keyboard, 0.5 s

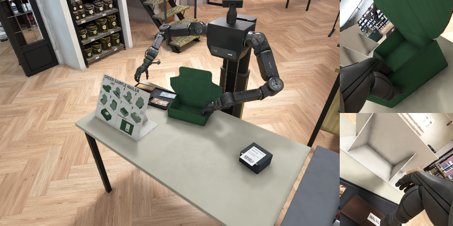R -237 876 1507, -12 99 -11, -71 -16 -69, 70, tips 12 -2 104, 17 81 105, 3 81 105, -11 81 103, -23 80 90. L 192 973 1191, -12 99 5, 90 13 -43, 4, tips 12 -31 104, 16 -48 105, 3 -48 105, -10 -50 101, -23 -51 91. Base. Camera 1023, -3 62 78, 100 5 0

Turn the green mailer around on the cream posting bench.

L> d29 w51 q31 x4 thumb -1 3 2 index 0 -1 0
